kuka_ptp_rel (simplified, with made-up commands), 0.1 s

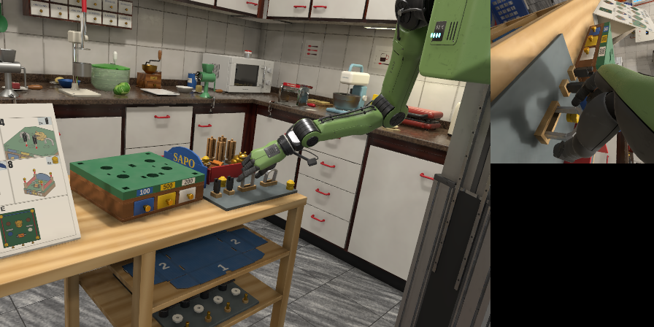R joints -23 30 103 -30 -19, 397 -371 853, 31 -56 -77, 87 49 -1, 41, tips 15 8 125, 15 85 126, 6 44 75, -10 40 66. Torso joints 839. Base. Camera 726 715 1225, -26 -92 -28, -96 24 12

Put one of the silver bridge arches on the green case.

PTP_REL {A1 0.04, A2 -0.03, A3 -0.01, A4 -0.04, A5 -0.05}
GRIP(41.2)
